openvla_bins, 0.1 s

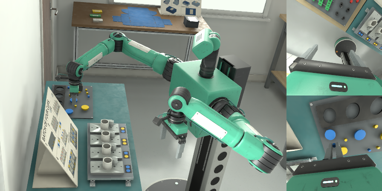R -387 35 2118, -12 85 52, -13 -53 84, 11. L 104 190 1445, -11 85 51, -45 -50 74, 110. Camera 1228, 12 -85 -51

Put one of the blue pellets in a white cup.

140 135 114 128 128 128 1 128 128 128 128 128 128 255
